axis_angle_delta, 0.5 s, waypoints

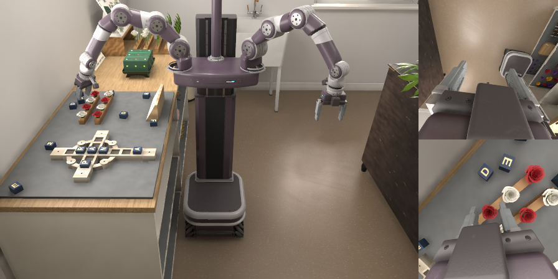R 106 -699 123, -19 -35 -92, -86 52 -2, 50. L 398 502 160, 0 0 -100, 0 -100 0, 94. Base. Camera 1763 -27 932, -84 0 -55, -1 100 0

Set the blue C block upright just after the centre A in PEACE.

right position: -17.4 -8.9 -2.1; rotation: 0.08 0.07 -0.99 14.1
left position: -0.1 0.0 0.0
base: 0.0 0.0 0.0
